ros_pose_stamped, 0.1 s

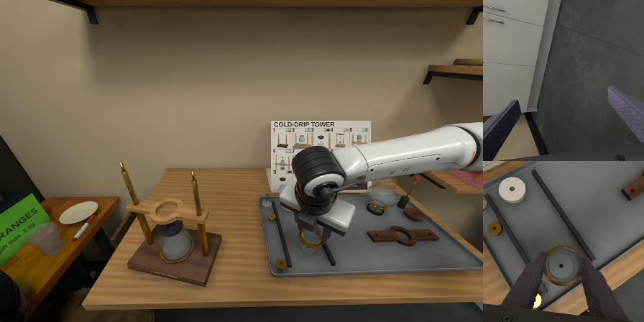R 367 -335 995, 19 -38 -91, -89 -45 0, 49. L -319 -28 601, -19 -84 -50, -20 54 -82, 128. Base. Head -24 30. Camera 152 -38 1381, 79 -36 -50, -41 -91 0
right_pose: {position: {x: 0.3675, y: -0.3347, z: 0.9949}, orientation: {x: 0.831, y: -0.512, z: 0.183, w: 0.113}}
right_gripper: {position: 0.0491}
left_pose: {position: {x: -0.3194, y: -0.0280, z: 0.6015}, orientation: {x: 0.042, y: -0.866, z: 0.479, w: 0.134}}
left_gripper: {position: 0.1280}
base: {forward: 0.0000, left: 0.0000, turn_left: 0.000}
head: {pan: -0.425, tilt: 0.520}

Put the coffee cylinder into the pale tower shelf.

right_pose: {position: {x: 0.3986, y: -0.3068, z: 1.0219}, orientation: {x: 0.853, y: -0.475, z: 0.188, w: 0.107}}
right_gripper: {position: 0.0391}
left_pose: {position: {x: -0.3191, y: -0.0278, z: 0.6016}, orientation: {x: 0.042, y: -0.866, z: 0.479, w: 0.135}}
head: {pan: -0.423, tilt: 0.521}
